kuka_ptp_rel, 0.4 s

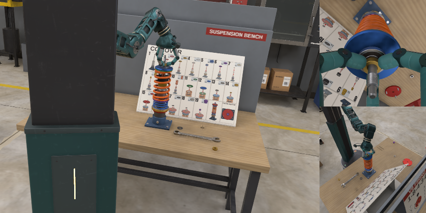R joints 36 63 58 -35 -98 -130, 528 -398 318, 0 0 -100, 14 99 1, 19, tips 0 -19 135, 15 9 135, -15 9 136. Torso joints 655. Base. Camera -895 -37 692, 90 -23 -37, -21 -97 9

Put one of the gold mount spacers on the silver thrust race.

PTP_REL {A1 0.00, A2 0.00, A3 -0.05, A4 0.00, A5 0.04, A6 0.03}
GRIP(16.5)
SET_thumb({thumb_x 0.0, thumb_y -4.8, thumb_z 2.7})
SET_index({index_x 5.1, index_y 6.5, index_z 4.9})
SET_middle({middle_x -5.0, middle_y 6.5, middle_z 3.9})
